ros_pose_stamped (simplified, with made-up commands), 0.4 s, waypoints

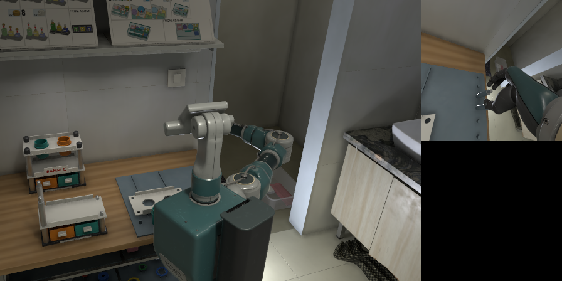R 578 -521 178, 0 1 -100, 66 -75 -1, 32, tips 15 23 124, 24 70 126, 6 70 126, -10 40 66, -21 39 60. Base. Camera -563 638 1092, 61 -64 -47, -70 -71 7
pose: {position: {x: 0.5779, y: -0.5206, z: 0.1782}, orientation: {x: -0.937, y: -0.350, z: -0.004, w: 0.004}}
gripper: {position: 0.0318}
thumb: {thumb_x: 0.0146, thumb_y: 0.0233, thumb_z: 0.1244}
index: {index_x: 0.0242, index_y: 0.0698, index_z: 0.1255}
middle: {middle_x: 0.0062, middle_y: 0.0702, middle_z: 0.1255}
ring: {ring_x: -0.0100, ring_y: 0.0397, ring_z: 0.0663}
little: {little_x: -0.0210, little_y: 0.0387, little_z: 0.0600}
base: {forward: 0.0000, left: 0.0000, turn_left: 0.000}

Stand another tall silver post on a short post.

pose: {position: {x: 0.5751, y: -0.5582, z: 0.1530}, orientation: {x: -0.947, y: -0.321, z: -0.004, w: -0.001}}
gripper: {position: 0.0317}
thumb: {thumb_x: 0.0147, thumb_y: 0.0233, thumb_z: 0.1244}
middle: {middle_x: 0.0062, middle_y: 0.0710, middle_z: 0.1255}
ring: {ring_x: -0.0100, ring_y: 0.0400, ring_z: 0.0654}
little: {little_x: -0.0207, little_y: 0.0386, little_z: 0.0600}
base: {forward: 0.0000, left: -0.0004, turn_left: -0.001}
